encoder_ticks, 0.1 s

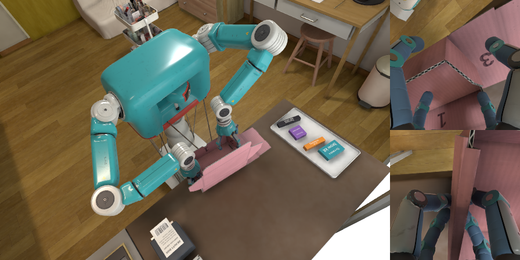R joints 66 49 -70 124 74 -87 49, 349 -148 789, 0 5 -100, 79 62 3, 9, tips 0 -11 119, 13 0 120, 0 11 119, -15 0 120. L joints 115 32 -113 123 84 -51 25, 348 74 819, 15 0 -99, -5 100 0, 94, tips 0 54 123, 54 0 123, 0 -54 123, -54 0 123. Torso joints 362. Base. Camera 741 -309 1739, -49 28 -82, 66 74 -14
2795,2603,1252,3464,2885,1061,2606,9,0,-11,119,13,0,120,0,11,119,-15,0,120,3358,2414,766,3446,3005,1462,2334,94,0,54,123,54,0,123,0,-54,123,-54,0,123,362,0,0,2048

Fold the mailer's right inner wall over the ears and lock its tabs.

2791,2602,1249,3460,2884,1064,2602,0,0,11,101,-21,0,89,0,-22,90,20,-1,89,3377,2433,783,3455,3039,1451,2313,93,0,52,123,52,0,123,0,-52,123,-52,0,123,362,0,0,2048
